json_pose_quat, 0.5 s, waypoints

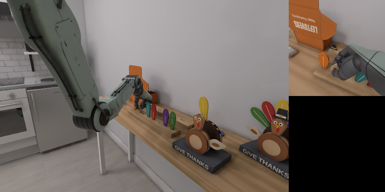R 668 269 68, 9 42 -90, 98 -20 0, 15, tips 20 39 149, 31 73 150, 8 73 149, -13 48 80. Base. Camera -39 -408 429, 71 64 -28, 67 -74 0
{"arm": {"position": [0.668, 0.269, 0.068], "rotation": [0.139, -0.754, -0.619, -0.170], "gripper": 0.015, "thumb": [0.020, 0.039, 0.149], "index": [0.031, 0.073, 0.150], "middle": [0.008, 0.073, 0.149], "ring": [-0.013, 0.048, 0.080]}, "base": [0.000, 0.000, 0.000]}

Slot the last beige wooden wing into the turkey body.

{"arm": {"gripper": 0.000, "thumb": [0.020, 0.048, 0.149], "index": [0.031, 0.065, 0.150], "middle": [0.008, 0.064, 0.150], "ring": [-0.013, 0.048, 0.079]}}
